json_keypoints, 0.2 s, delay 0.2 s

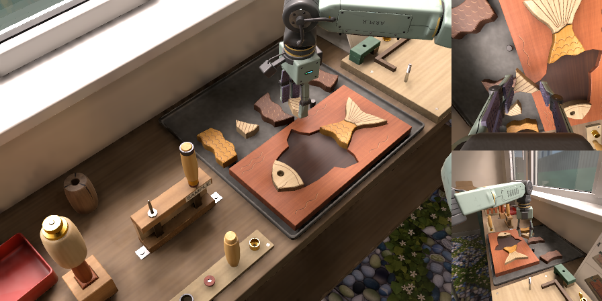R 711 112 88, 0 0 -100, -99 -10 0, 50. Base. Camera -25 446 876, 63 -14 -76, -29 -95 -7
{"arm": {"points": [709.9, 112.6, 207.5, 745.4, 115.7, 87.7, 675.6, 108.6, 87.4]}, "base": [0.0, 0.0, 0.000]}

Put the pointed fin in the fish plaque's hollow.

{"arm": {"points": [669.5, 133.9, 197.3, 698.6, 119.6, 77.4, 640.8, 147.8, 77.2]}, "base": [-0.2, 0.0, 0.000]}
